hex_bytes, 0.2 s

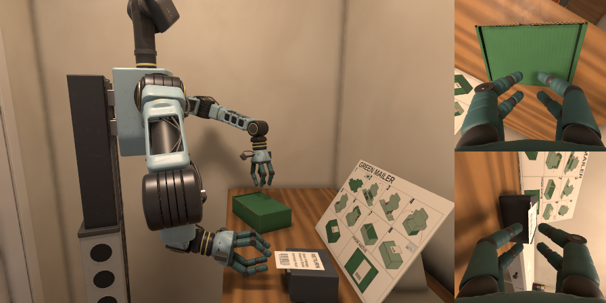R 88 396 635, 98 20 -9, 19 -98 -2, 23, tips 19 -19 131, 19 20 131, -19 19 131, -19 -20 131. L 141 333 1069, 8 98 -16, -41 18 90, 22, tips 18 19 131, 19 -19 131, -19 -19 131, -19 19 131. Base. Camera 1260, 0 19 98, 100 1 0

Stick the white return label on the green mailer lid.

8097F28CD7E08007FFDC380081A8008007EF8008007EA8008008168008027C880F84C81B86ACDA800800800800800800800800800800800800800800800
